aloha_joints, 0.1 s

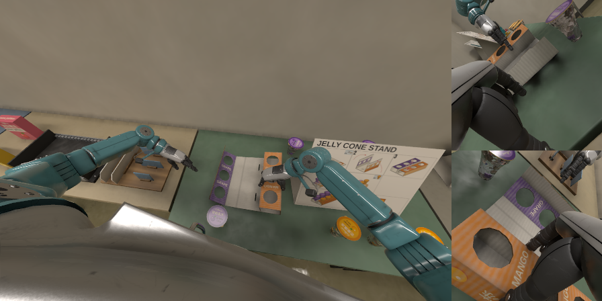R joints 42 25 -58 90 66 -71 -46, 403 -63 91, 1 -12 -99, -7 99 -13, 53, tips 14 -2 125, 15 87 128, 6 45 63. L joints 22 54 -39 74 116 -67 -101, 374 311 64, 2 -26 -97, -8 96 -26, 60, tips 16 4 125, 15 -98 126, 6 -43 75. Torso joints 398. Base. Head 19 53. Camera 110 24 666, 56 20 -80, 33 -94 0
[0.384, 0.948, -0.678, 1.300, 2.031, -1.165, -1.758, 0.63, 0.016, 0.004, 0.125, 0.015, -0.098, 0.126, 0.006, -0.043, 0.075, 0.735, 0.429, -1.018, 1.570, 1.146, -1.247, -0.810, 0.55, 0.014, -0.002, 0.125, 0.015, 0.087, 0.128, 0.006, 0.045, 0.063, 0.398, 0.000, 0.000, 0.000, 0.338, 0.932]

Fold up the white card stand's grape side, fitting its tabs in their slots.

[0.385, 0.948, -0.678, 1.299, 2.031, -1.165, -1.758, 0.62, 0.016, 0.004, 0.125, 0.015, -0.098, 0.126, 0.006, -0.043, 0.075, 0.730, 0.418, -1.017, 1.547, 1.148, -1.234, -0.826, 0.40, 0.015, 0.028, 0.127, 0.016, 0.065, 0.128, 0.006, 0.045, 0.063, 0.398, 0.000, 0.000, 0.000, 0.338, 0.932]
